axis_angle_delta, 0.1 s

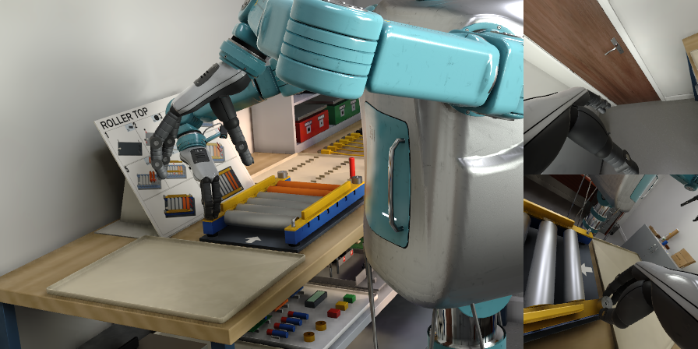R 340 -556 68, 0 -1 -100, -9 100 -1, 16, tips 12 30 124, 22 62 125, 4 60 124. L 412 89 336, 0 0 -100, -100 0 0, 96, tips 15 12 123, 21 -106 124, 4 -106 125. Base. Camera 537 1235 623, -17 -95 -26, -98 19 -8

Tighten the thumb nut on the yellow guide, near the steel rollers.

right position: 0.0 0.1 0.1; rotation: 0.01 -0.02 -1.00 27.3; gripper: 0.1; thumb: 0.7 2.5 -0.9; index: -0.1 -1.7 -0.7; middle: 0.0 -0.4 -0.2
left position: 0.0 0.0 0.0; rotation: 0.85 -0.47 0.24 0.1
base: 0.0 0.0 0.0
